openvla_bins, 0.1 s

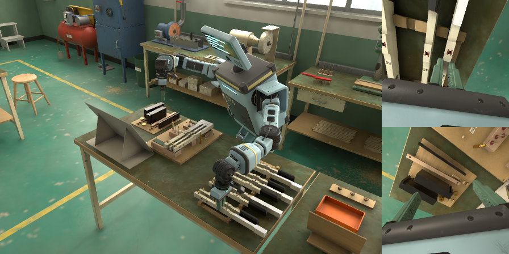R -185 -211 1965, -1 87 50, 10 50 -86, 110. L 133 358 1347, -1 86 50, -64 38 -67, 12. Base. Camera 1032, 1 -86 -50

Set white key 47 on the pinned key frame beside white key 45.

128 128 128 128 128 128 255 126 110 125 128 124 126 0 128 128 128
